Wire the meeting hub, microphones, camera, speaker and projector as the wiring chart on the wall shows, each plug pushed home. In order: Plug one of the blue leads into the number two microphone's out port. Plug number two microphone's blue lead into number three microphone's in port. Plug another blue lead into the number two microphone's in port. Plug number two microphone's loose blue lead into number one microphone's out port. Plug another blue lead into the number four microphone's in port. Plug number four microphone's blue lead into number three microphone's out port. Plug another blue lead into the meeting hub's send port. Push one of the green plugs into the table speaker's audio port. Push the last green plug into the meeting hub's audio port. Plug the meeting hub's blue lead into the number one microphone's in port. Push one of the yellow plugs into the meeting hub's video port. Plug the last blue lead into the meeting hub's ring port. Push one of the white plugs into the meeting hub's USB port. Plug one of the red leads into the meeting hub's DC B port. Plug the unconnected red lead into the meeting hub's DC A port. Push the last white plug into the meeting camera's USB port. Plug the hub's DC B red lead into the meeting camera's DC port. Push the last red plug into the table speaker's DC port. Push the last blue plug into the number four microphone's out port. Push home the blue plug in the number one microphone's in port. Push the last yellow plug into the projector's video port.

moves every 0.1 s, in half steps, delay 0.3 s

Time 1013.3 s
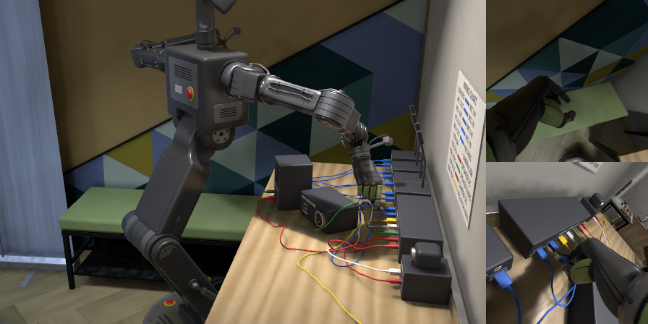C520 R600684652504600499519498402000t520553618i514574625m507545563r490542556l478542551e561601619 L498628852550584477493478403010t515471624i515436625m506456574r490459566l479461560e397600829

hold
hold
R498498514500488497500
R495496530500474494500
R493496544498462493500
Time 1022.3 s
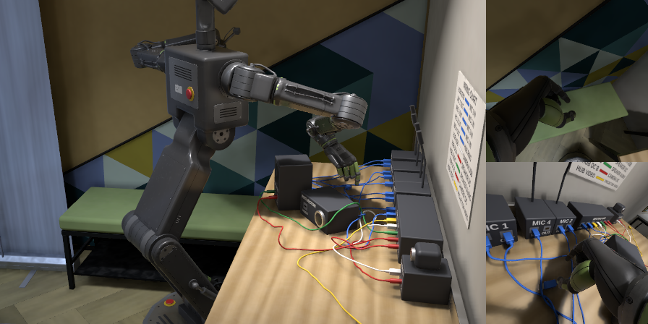C520 R594687705527596505546491412024t515520624i515575625m507544574r490540566l479539560e580613658 L498628852550583477493478403010t515471624i515436625m506456574r490459566l479461560e397600829

R500506518502452507500t500504500i500495500e504472490
R500510518499446507500t500504500i500497500
R501510520499444507500t501513497i502486496m500500499r500500499l500500499
R503512518499448507500t500502500i500498500m500500501r500500501l500499500e494498471
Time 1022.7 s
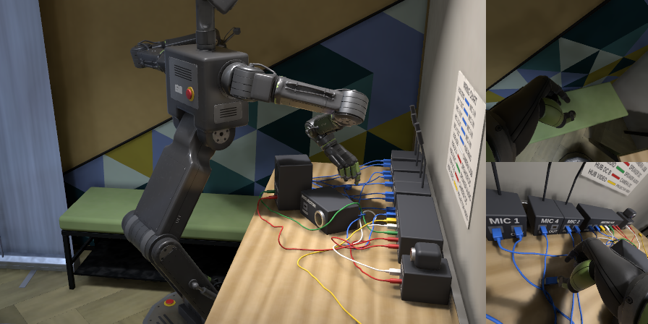C520 R594688708524597509560493421019t515523624i515571625m507544574r490540566l479539560e580610658 L498628852550583477493478403010t515471624i515436626m506456574r490459566l479461560e397600829

R501518511500464506500t501516496i502483495m500500499r500500499l500500499
R499524504502482501500t499495502i498506502m500500501r500500501l500500501
R499526502i499506501
R498522499500498500500t499490502
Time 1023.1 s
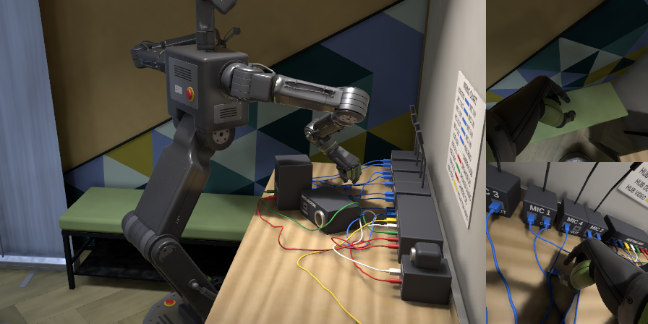C520 R594691712514598516586496450008t516530623i516563624m507543574r490540566l479539560e580607654 L498628852550583477493478403010t515471624i515436625m506456574r490459566l479461560e397600829

R498518496t500494501
Rt500498500l500500499
R503502497t500499500
Rt500501500
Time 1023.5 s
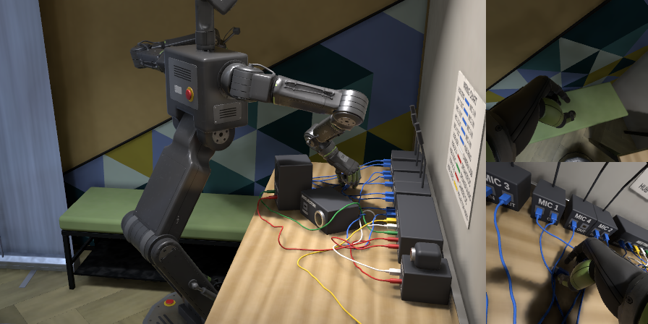C520 R593696713512598517589497454014t515526624i515567625m507544574r490540566l479539560e580609654 L497628852550583477493478403010t515471624i515436625m506456574r490459566l479461560e397600829

hold
R498498499
hold
hold
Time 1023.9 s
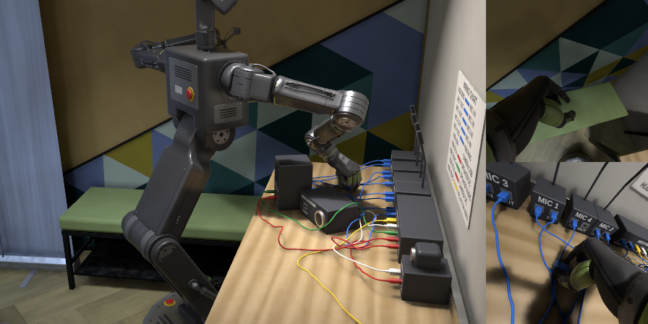C520 R594696713512598517589497454016t515525625i515567625m507544574r490540566l478539559e580610654 L498628852550583477493478403010t515471624i515436626m506456574r490459566l479461560e397600829

R504500495500496500500
R508502494500494500500
R508504494500494500500
R507504495500494500500
hold
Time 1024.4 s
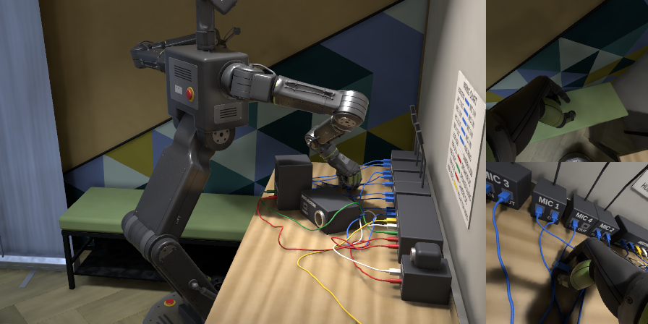C520 R594696713512598517590496456015t515525625i515567625m507544574r490540566l478539559e579610653 L498628852550583477493478403010t515471624i515436625m506456574r490459566l479461560e397600829

Rt500503499
hold
Rt500504499
Rt500506500i500496500
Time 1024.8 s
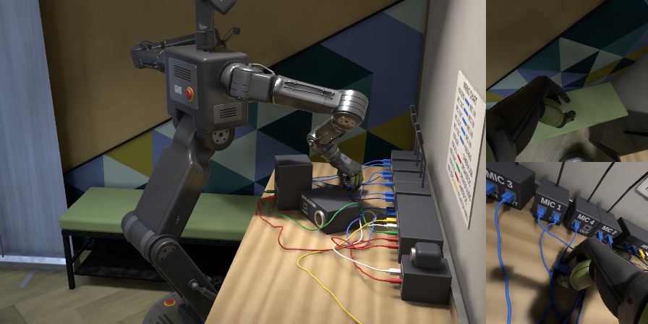C520 R595697713511598518591497459016t515524624i515567625m507544574r490540566l478539559e579609652 L497628852550583477493478403010t515471624i515436625m506456574r490459566l479461560e397600829

Rt500504500
Rt500504500
Rt499505500i500496500
Ri500496500
Rt499506500i500496500
Rt500507499i501496500
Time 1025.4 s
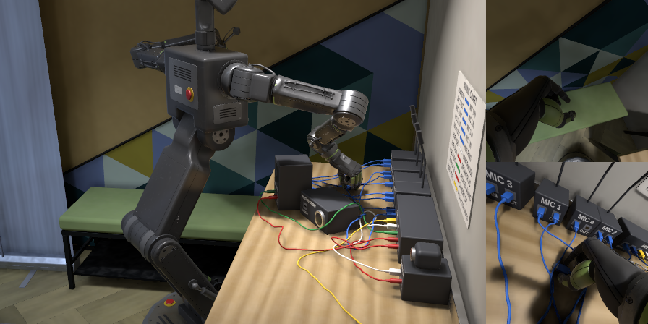C520 R595697713511598518591497459012t515527624i515564625m507544574r490540566l478539559e579609652 L497628852550583477493478403010t515471624i515436625m506456574r490459566l479461560e397600829

Rt500507499i501496500
Rt500502499i500499500
Rt502523492i503480492m500500498r500500498l500500499
Rt505542478i508462476m500500497r500500497l501500497
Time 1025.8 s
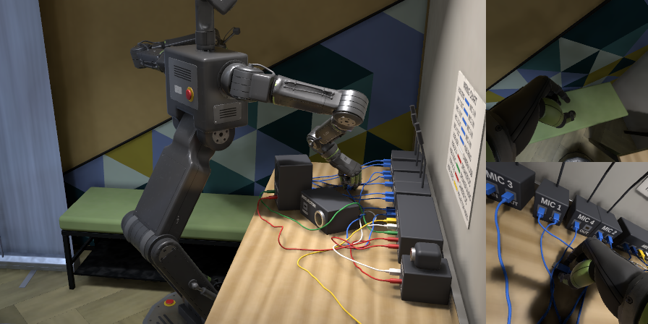C520 R595696713511598518591497459006t515530625i516560625m507544574r490540566l478539559e579609652 L497628852550583477493478403010t515471624i515436626m506456574r490459566l479461560e397600829

Rt508553463i512453461m500500497r500500497
R501502496t508552464m500500497r500500497l501501497
Ri512452461m500500497r500500497
Rt508539476i512450465m500500497r500500497l500500498
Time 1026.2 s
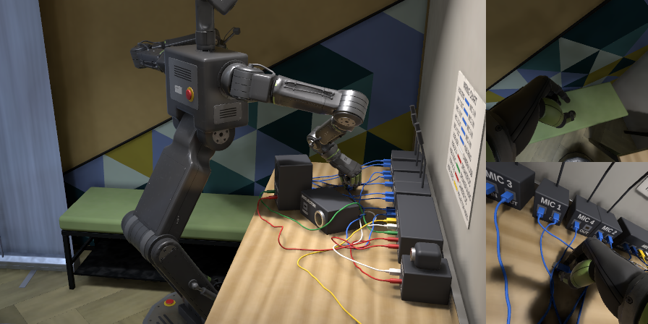C520 R595697713511598518591497459003t515533624i516557625m507544573r490540565l479539558e579609652 L498628852550583477493478403010t515471624i515436626m506456574r490459566l479461560e397600829

Rt507526486i510449470m500500497r500500497l500500498
Rt507521489i510448472m500500497r500500497l500500498
Rt506516493i508454478m500500497l500501498
Rt506516493i508457480m500500497r500501497l500501498
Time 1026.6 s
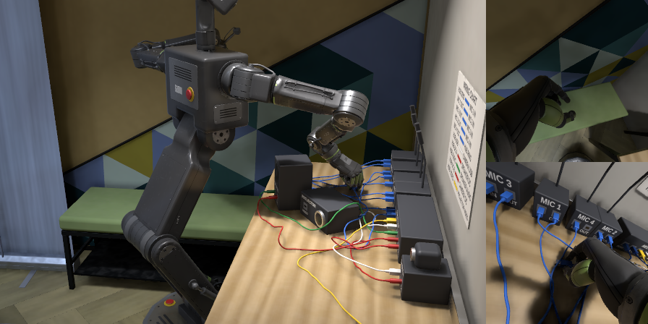C520 R596697712512598517591497459000t513546619i515569626m507544569r490540561l479540555e579609652 L498628852550583477493478403010t515471624i515436626m506456574r490459566l479461560e397600829

Rt505520491m500500497l500501498
Ri506467484
Rt505533484i507466481m500501498r499501499l500501499
Rt507538480i509462477
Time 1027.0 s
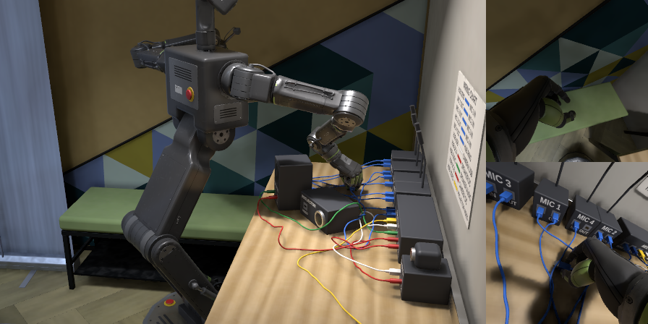C520 R596697712512598517591496459001t514537623i516561625m507544565r490540558l479541552e579609652 L498628852550583477493478403010t515471624i515436625m506456574r490459566l479461560e397600829

R497502497500502500500t508545473i510456469r499502499
R494496489500508500500t509548468i512453463
R492490482501516498500t510549466i513451460
R493478481501528498500t509545470i513451462r500501500
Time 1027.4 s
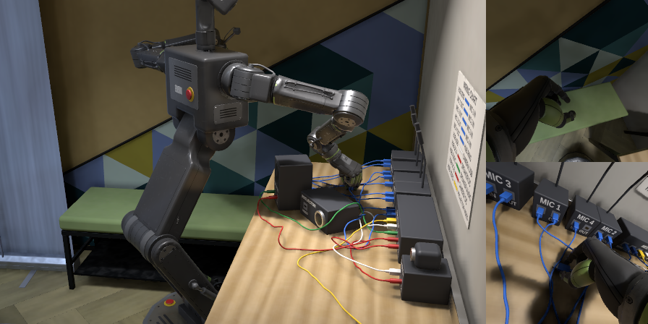C520 R596697712512598517591497459002t515534624i516558625m507545562r490541556l478542551e579609652 L498628852550583477493478403010t515471624i515436625m506456574r490459566l479461560e397600829

R494468482500538500500t506534481i511451468m500501499r500501499l500500499
R503462484500546500500t502521489i510451473m500501498r500501498l500501498
R513466485500552500500t500512495i509456480r500501498
R527478481500556500500t500517492i510453476m499500500r500501500l501500500
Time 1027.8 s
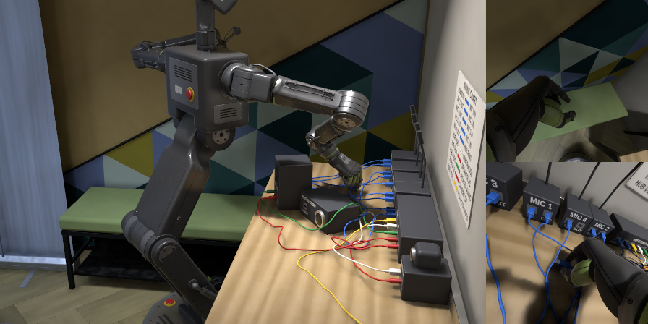C520 R595695709514598516585496448000t517544620i515567625m507545562r490543556l478542551e579609651 L498628852550584477493478403010t515471624i515436626m506456574r490459566l479461560e397600829

R537490476502554501500t501523490i509458478l500500501
R542496473502554501500t501527489i505474487m500500501
R542498473500554500500t503531487i504479490m500500501l500500501
R545498473501554498500t504532487r500499500
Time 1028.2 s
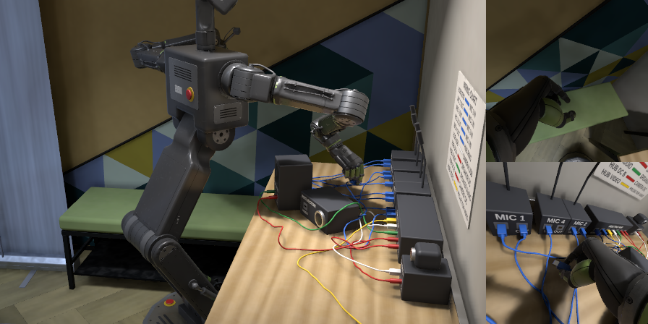C520 R598688706519598510561496420003t516533624i516557624m507546560r490544554l478543549e580609654 L498628852550583477493478403010t515471624i515436626m506456574r490459566l479461560e397600829

R546498474501554498500m500500501e504500522
R545498473500554500500t506529488i504476488l501499500
R542498476500552500500
R533500481501542498500t507534485i506471484
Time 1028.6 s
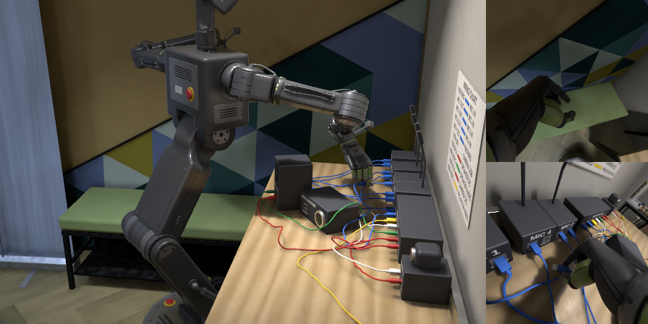C520 R607688700521598503524498403004t513531625i517556624m506545561r490544555l478543550e580610656 L498628852550583477493478403010t515471624i515436625m506456574r490459566l479461560e397600829

R524500484501528498500t508539480i507466479
R512498489501514498500i507467480
Rt506532486i505474486r500501500
R498498499500500500500t506528489i505476489
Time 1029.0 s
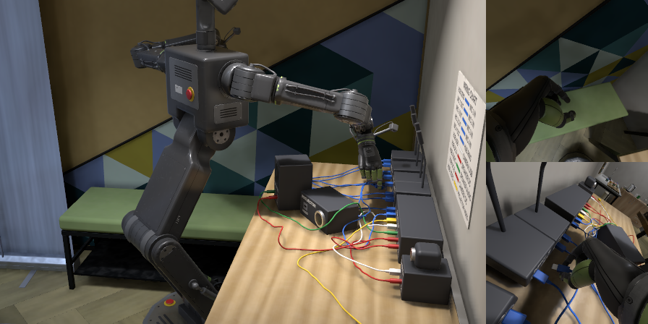C520 R616688695520598495487498401004t514532624i517556624m506545562r490543555l478542550e581611661 L498628852550583477493478403010t515471624i515436625m506456574r490459566l479461560e397600829

R498498499500500500500i505476488
hold
hold
hold
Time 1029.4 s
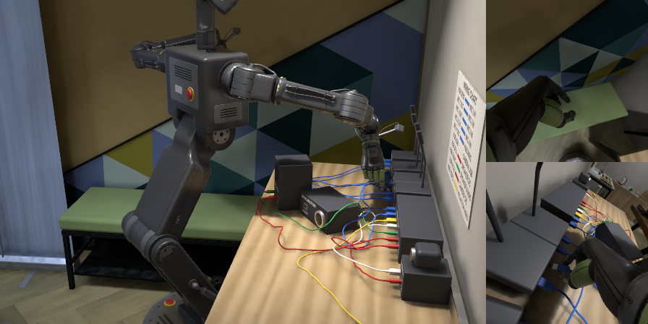C520 R617688694520598494481498402004t514532624i516556625m506545562r490543555l478542550e581611662 L498628852550583477493478403010t515471624i515436625m506456574r490459566l479461560e397600829

R498500499502504494500
R497500497503508487500
R497502497503510481500
R497502497504512480500
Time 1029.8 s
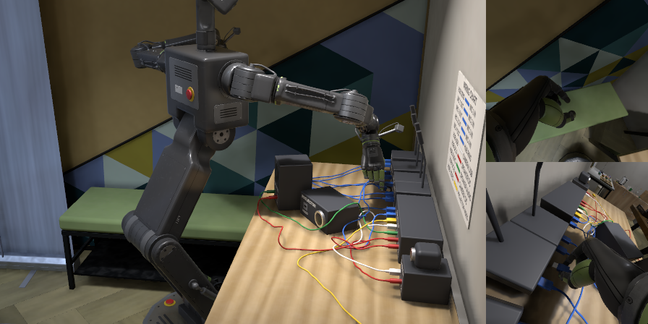C520 R617688694520598494481498402004t516532624i516557625m506545562r490544555l478542550e581611662 L498628852550583477493478403010t515471624i515436625m506456574r490459566l479461560e397600829

R496502499504510483500
R497500500502508486500
R498500499501504493500
hold
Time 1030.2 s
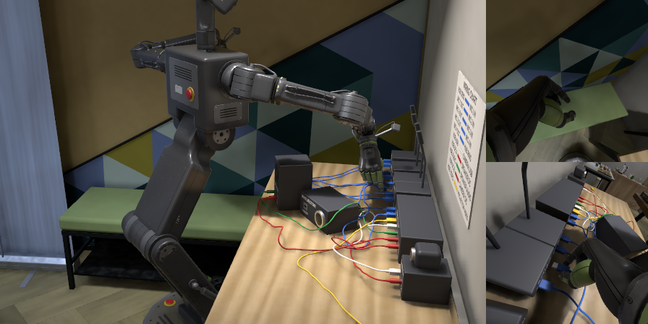C520 R617689694531595495474503404004t516532624i516557625m506545562r490544555l478542550e580612660 L498628852550583477493478403010t515471624i515436626m506456574r490459566l479461560e397600829

hold
hold
hold
R503498497500496500500t503529488i505474487
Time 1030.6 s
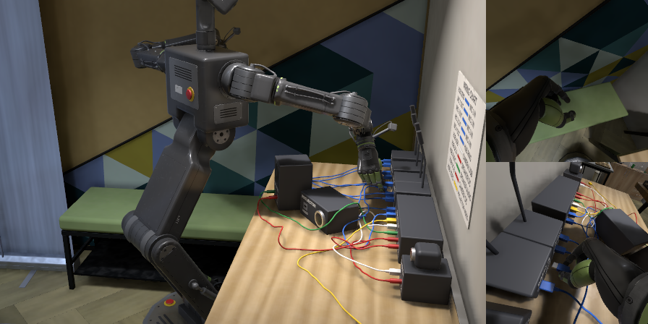C520 R617689694537593494471506405004t516532624i516557625m506545562r490544555l478542550e580613660 L498628852550583477493478403010t515471624i515436626m506456574r490459566l479461560e397600829

R505498497500492500500
R505498497501492498500
R505500497501494498500
R505500497
R505498497
R505498497
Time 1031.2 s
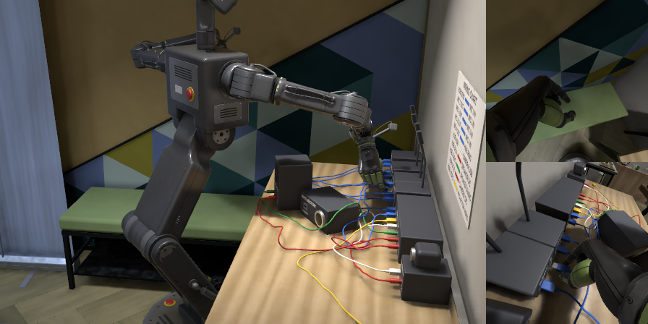C520 R618689694538593496475506403004t516532624i517557625m506545562r490544555l478542550e580612659 L498628852550583477493478403010t515471624i515436626m506456574r490459566l479461560e397600829

R504498498
hold
R501498498
hold
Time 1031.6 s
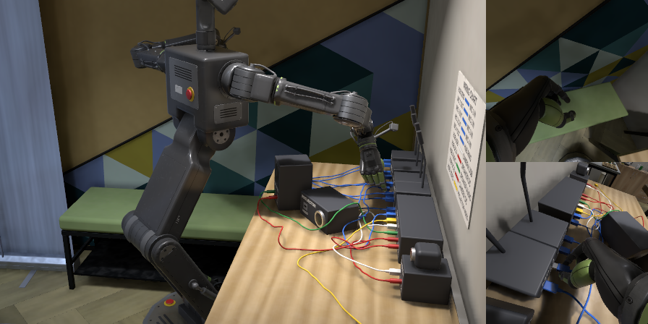C520 R620689694538592497476507403004t515532624i517557625m506545562r490544555l478542550e580612659 L498628852550583477493478403010t515471624i515436626m506456574r490459566l479461560e397600829

hold
hold
hold
hold
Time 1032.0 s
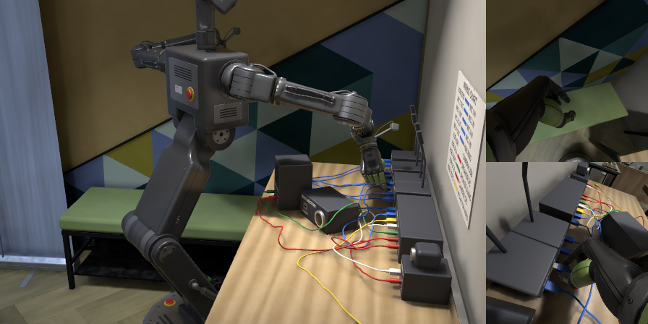C520 R620689694538592497476506403004t515532624i517557625m506545562r490544555l478542550e580612659 L498628852550583477493478403010t515471624i515436626m506456574r490459566l479461560e397600829

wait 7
Rt505529488i505473486
hold
hold
R501498498
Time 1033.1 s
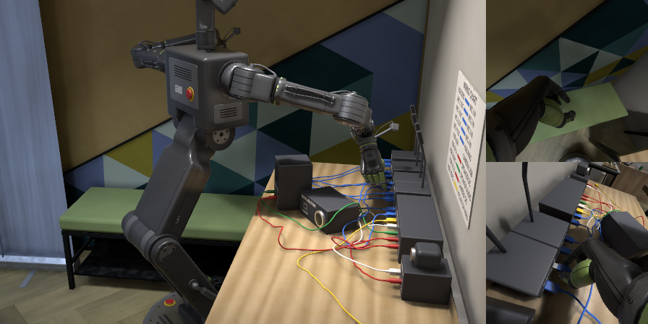C520 R620689694538592497476506403004t515532624i517557625m506545562r490544555l478542550e580612659 L498628852550583477493478403010t515471624i515436625m506456574r490459566l479461560e397600829

R503498497
R504500495
Rt505535484i507469482
Rt506540479i508464477
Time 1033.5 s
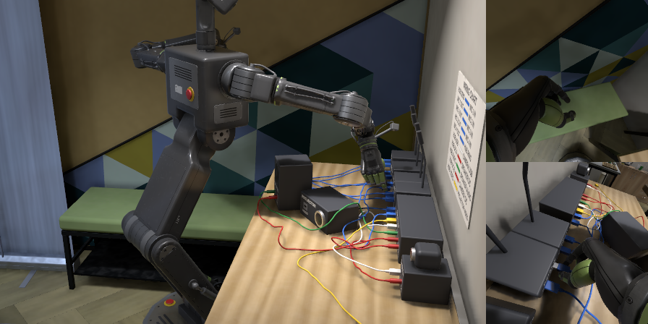C520 R620689694538592497476506403004t516532624i516557625m506545562r490544555l478542550e580612659 L498628852550583477493478403010t515471624i515436625m506456574r490459566l479461560e397600829

R503498497t508545474i510460472
Rt509549468i511456466
R503498497500500500500t510553463i513453460
Rt511553461i514451457
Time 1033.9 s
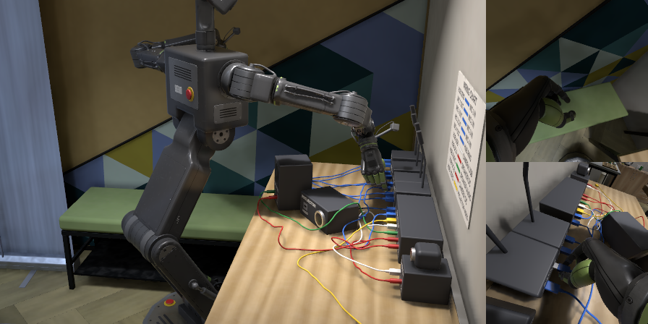C520 R620689694538592497476506403003t515533624i516557625m506545562r490544555l478542550e580612659 L497628852550583477493478403010t515471624i515436626m506456574r490459566l479461560e397600829

Rt511550464i514449456
Rt511545467i515445454
Rt512541471i515442453
hold
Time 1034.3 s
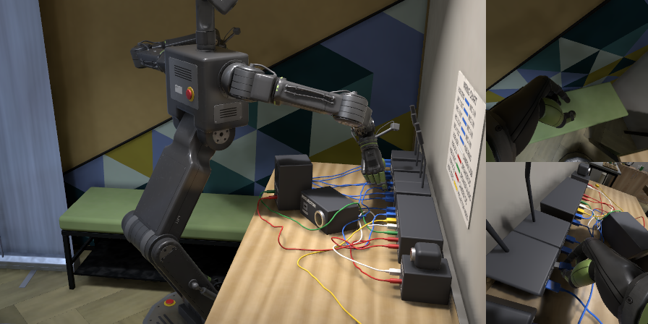C520 R621689694538592497477506403000t513541621i515564625m506546562r490544555l478542550e580612659 L498629852550583477493478403010t515471624i515436625m506456574r490459566l479461560e397600829

R501500493
R504500493
R505498494
R505498494
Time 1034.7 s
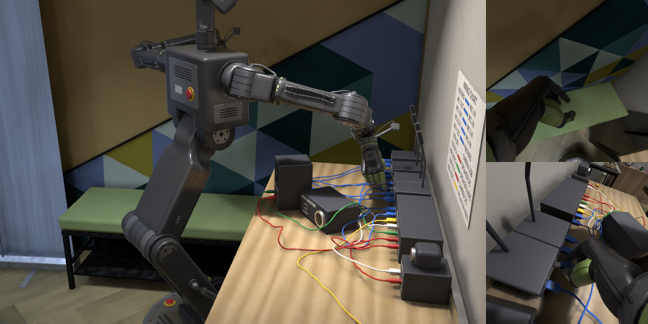C520 R621689694538593497477506403000t511544620i515567625m506546562r490544555l478542550e580612659 L497628852550583477493478403010t515471624i515436625m506456574r490459566l479461560e397600829

hold
R504500493t515538473i516441453
hold
hold
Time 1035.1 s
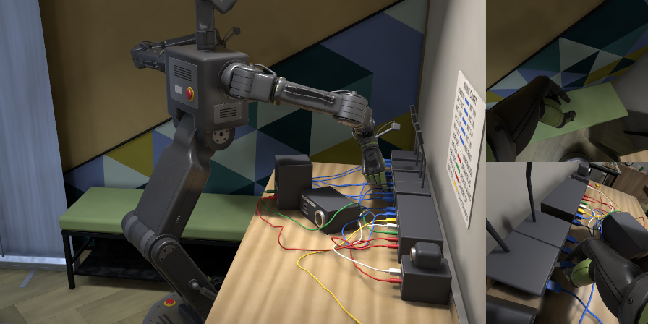C520 R621689694538593497476506403000t511544620i515567625m506546562r490544555l478542550e580612659 L497628852550583477493478403010t515471624i515436626m506456574r490459566l479461560e397600829

R498500493
R494500495
R491498495
R491498495
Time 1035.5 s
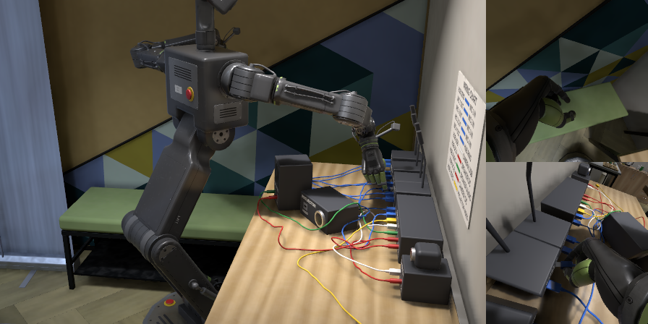C520 R621689694538593497477506403000t511544620i515567624m506546562r490544555l478542550e580612659 L497628852550583477493478403010t515471624i515436625m506456574r490459566l479461560e397600829

R493498496
Rt506536475
Rt502533477
Rt496526484i515441460
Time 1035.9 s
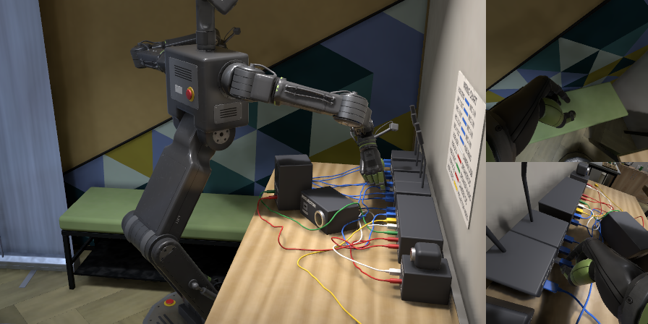C520 R619689694538593497476506403000t521546620i515569624m506546562r490544555l478542550e580612659 L498628852550583477493478403010t515471624i515436626m506456574r490459566l479461560e397600829

Rt494521488i514444465
Rt494526484i515441459
Rt493522487i514444464
Rt494528482i515441458
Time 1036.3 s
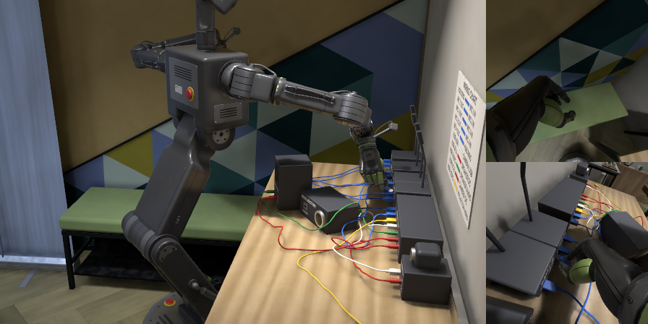C520 R619689694538592497476506403000t527548619i515569624m506546562r490544555l478542550e580612659 L498628852550583477493478403010t515471624i515436626m506456574r490459566l479461560e397600829

Rt492523487i512446468m500500499r500500499l500501499
R496500499t490516492i510451475m500501497r499501498
R492500501t488508497i509456481l500501498
R492498501t489505498i507461485l500501499
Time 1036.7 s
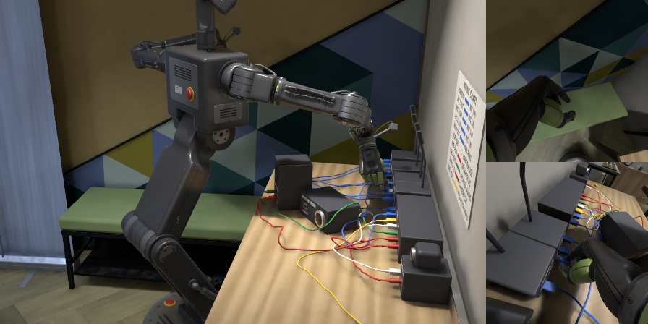C520 R619689694538592497476506403000t526547620i515568624m506546562r490544555l478542550e580612659 L498628852550583477493478403010t515471624i515436625m506456574r490459566l479461560e397600829

R493498499t495509496i505473490m500500501
Rt503523492i503485494m500499502r500500501l500499501
Rt508525492i502489495
R498498499t509524493i502489495m500499502l501499502
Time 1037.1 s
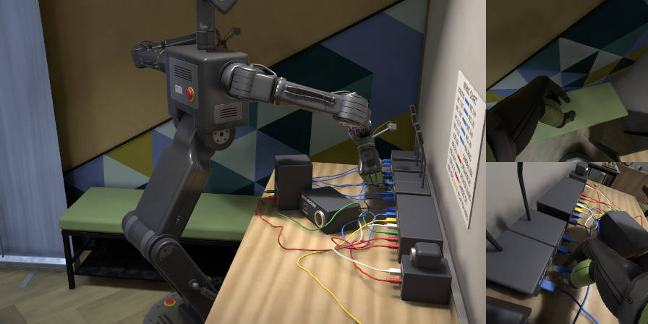C520 R618689694538592497476506403006t511528625i517552623m507546559r489544554l477543549e580612659 L498628852550584477493478403010t515471624i515436625m506456574r490459566l479461560e397600829

Rt508521494
Rt506519495i502485494
hold
Rt503518494
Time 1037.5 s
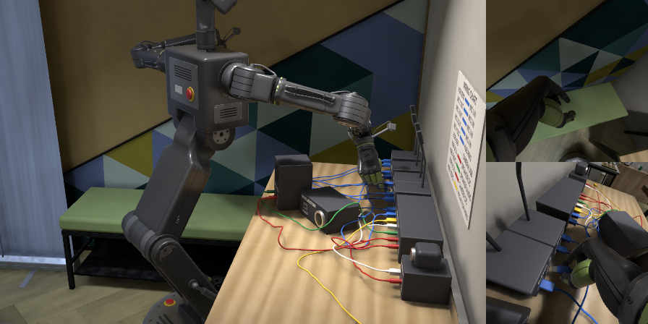C520 R618689694538592497476506403004t513531625i517556624m507545562r490544555l478542550e580612659 L498628852550583477493478403010t515471624i515436625m506456574r490459566l479461560e397600829

Rt503517495r500499500
hold
hold
hold
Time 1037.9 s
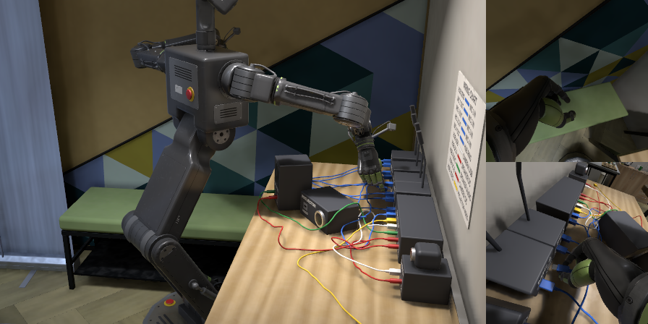C520 R618689694538592497476506403004t515532625i517557625m507545562r490544555l478542550e580612659 L498628852550583477493478403010t515471624i515436625m506456574r490459566l479461560e397600829

R498500499500502494500
R498500499498506487500
R498502499497508482500
R498500499499508480500
R498500499499508483500
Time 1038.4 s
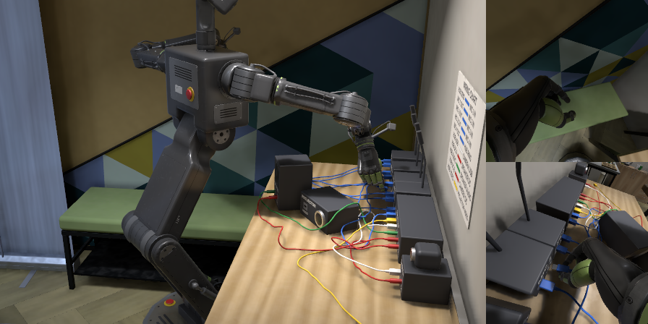C520 R618689694539592496476506403004t515531625i517557625m507545562r490543556l478542551e580612659 L498628852550583477493478403010t515471624i515436626m506456574r490459566l479461560e397600829

R500500497498506487500
R500500497498504493500
hold
hold
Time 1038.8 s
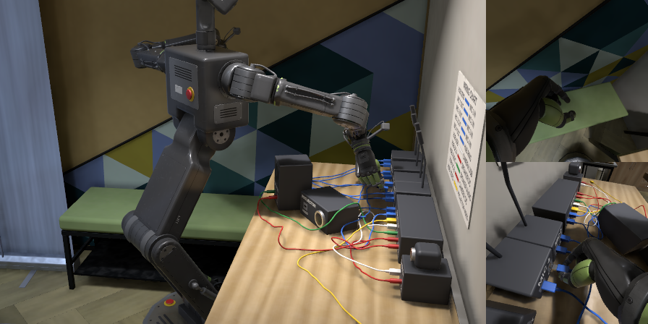C520 R618690694550586492471508405004t515531625i517557625m507545562r490543556l478542551e580614660 L498628852550583477493478403010t515471624i515436625m506456574r490459566l479461560e397600829

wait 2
R503496497
R508496497
R508496497
R505498497
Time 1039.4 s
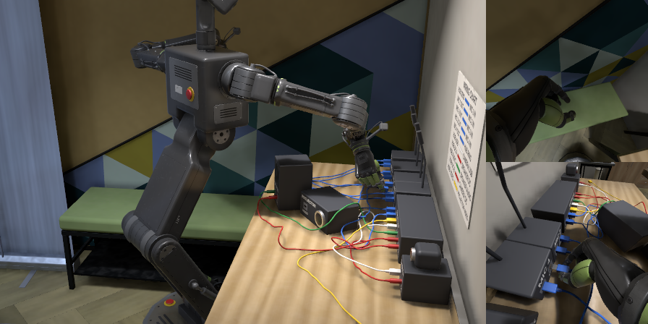C520 R618690694553584490470508405004t515531625i517557625m507545562r490543556l478542551e580615661 L498628852550583477493478403010t515471624i515436625m506456574r490459566l479461560e397600829

R505498497
R505498497t504517494i502484493
Rt505519494i503483493
Rt505523492i503480491
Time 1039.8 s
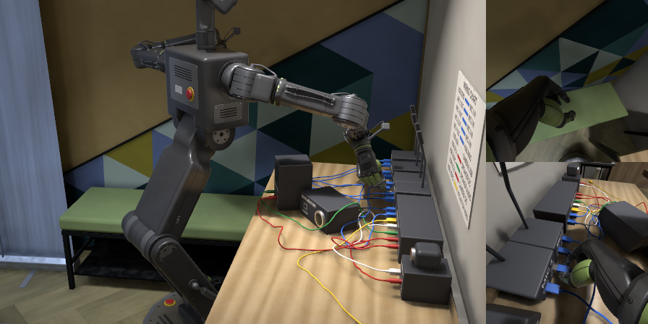C520 R620689694553584490470508405004t515531625i517557625m507545562r490543556l478542551e580614661 L498628852550583477493478403010t515471624i515436625m506456574r490459566l479461560e397600829

Rt505526490i504476488
Rt505529488i501472485
Rt505532486i500469482
Rt507531487i504471484
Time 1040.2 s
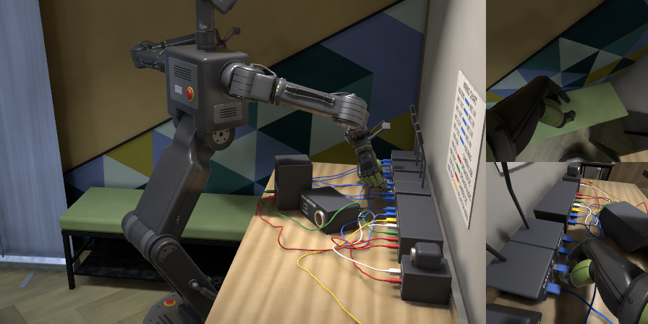C520 R620689694553585490470508405004t516532625i521557625m507545562r490543556l478542551e580614661 L497628852550583477493478403010t515471624i515436625m506456574r490459566l479461560e397600829

Rt507523491i503479490r500501499
Rt506517495i502485494
hold
Rt506520493i502481491
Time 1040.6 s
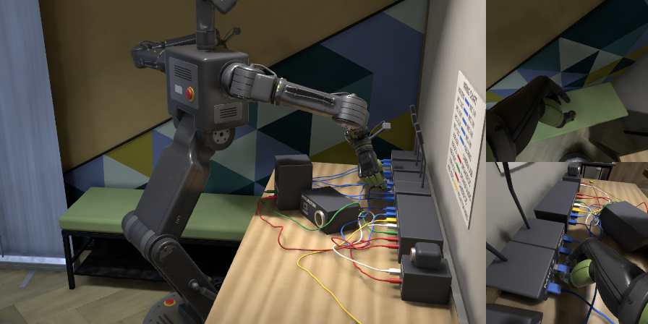C520 R621689694553584491470508405003t515532625i517556625m507545562r490543556l478542551e580614661 L498628852550583477493478403010t515471624i515436626m506456574r490459566l479461560e397600829

R503500497t507525491i504479490r500499500
Rt507528489i504475488
Rt507531487i504472485
R502500494t508535484i507471484
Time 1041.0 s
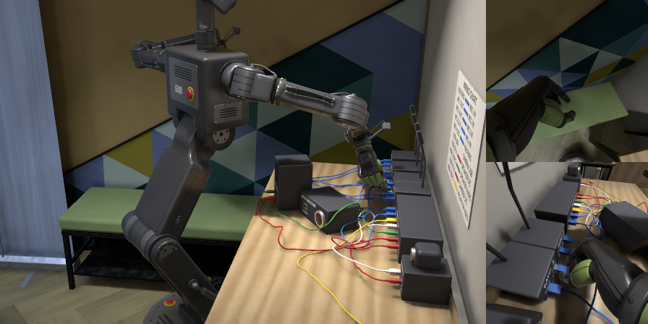C520 R621689694553584491470508405004t515531625i517557625m507545562r490544555l478542550e580614661 L498628852550583477493478403010t515471624i515436626m506456574r490459566l479461560e397600829

Rt508536483i507469482
hold
hold
hold
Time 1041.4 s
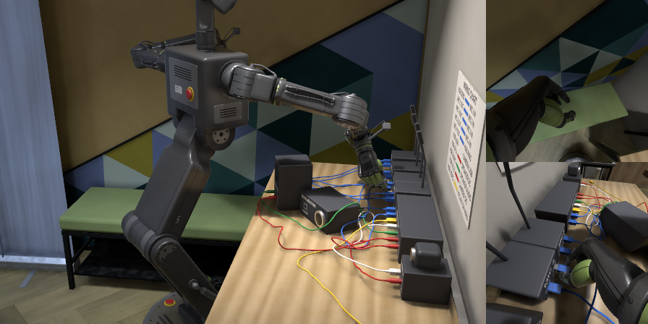C520 R621689694553584491470508405004t515532625i516556624m507545562r490543555l478542551e580614661 L497628852550583477493478403010t515471624i515436626m506456574r490459566l479461560e397600829

R504500495
hold
R505500494
hold
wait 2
